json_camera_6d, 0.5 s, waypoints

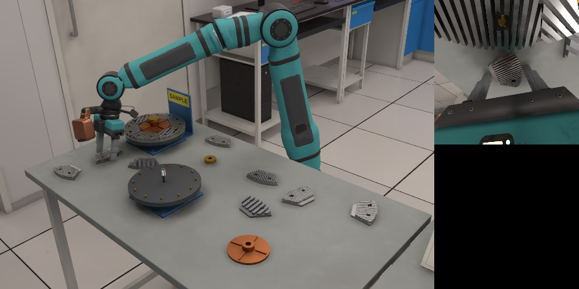R -363 27 1571, -14 94 30, 70 31 -64, 71. Camera 753, -4 -88 -46
{"arm": {"position": [-0.363, 0.027, 1.571], "rotation": [0.700, -0.116, 0.705, 0.700, 0.308, -0.644], "gripper": 0.071}}

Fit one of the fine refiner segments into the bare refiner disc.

{"arm": {"position": [-0.363, 0.002, 1.553], "rotation": [0.722, -0.102, 0.685, 0.675, 0.325, -0.663], "gripper": 0.051}}
